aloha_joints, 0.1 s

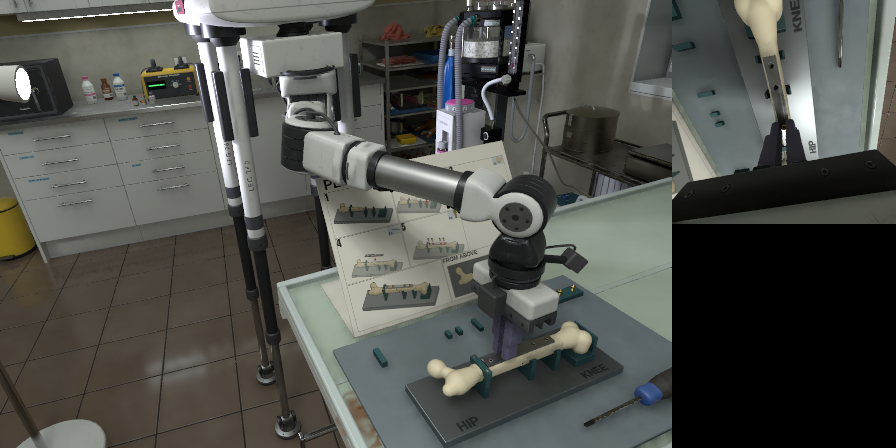R joints 28 95 -99 59 -81 85 -58, 902 5 89, 0 -1 -100, 100 -4 0, 7. Torso joints 670. Base. Camera 1256 -398 552, -82 35 -45, 43 90 -7
[0.496, 1.658, -1.734, 1.025, -1.416, 1.480, -1.014, 0.07, 0.670, 0.000, 0.000, 0.000]

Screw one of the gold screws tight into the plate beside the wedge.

[0.492, 1.667, -1.751, 1.020, -1.396, 1.473, -0.526, 0.00, 0.670, 0.000, 0.000, 0.000]
